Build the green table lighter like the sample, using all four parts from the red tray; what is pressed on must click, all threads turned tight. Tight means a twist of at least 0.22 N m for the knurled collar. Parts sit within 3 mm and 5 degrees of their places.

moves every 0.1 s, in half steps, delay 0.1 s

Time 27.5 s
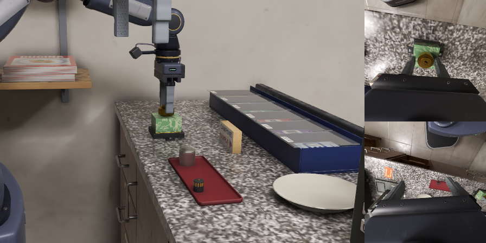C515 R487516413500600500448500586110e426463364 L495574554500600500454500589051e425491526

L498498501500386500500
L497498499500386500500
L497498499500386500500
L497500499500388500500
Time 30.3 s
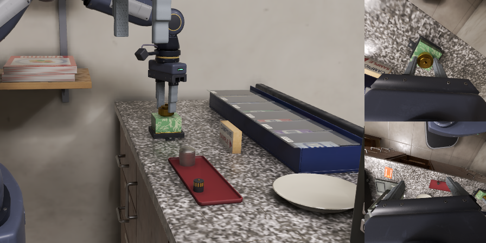C515 R487516413500600500448500586110e426463364 L495574554500600500456500590041e425491527

L499500498499616498500
L499500498500614500500
L499500498500616500500
L499500498500614500500
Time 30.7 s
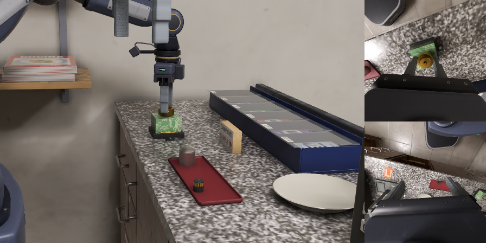C515 R487516413500600500448500586110e426463364 L495574554500600500538500593041e423493531

L499500498499614498500
L499500498499614498500
L499500498500612500500
L499500498500616500500
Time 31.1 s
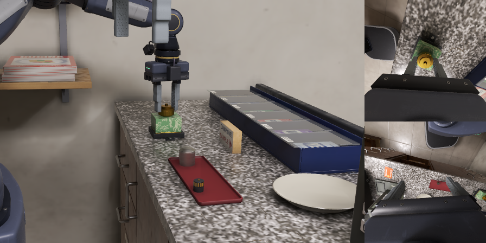C515 R487516413500600500448500586110e426463364 L495574554500600500594500534041e421495534

L499500498500616500500
L499500498500614500500
L499500498498606501510
L499498498498566501500
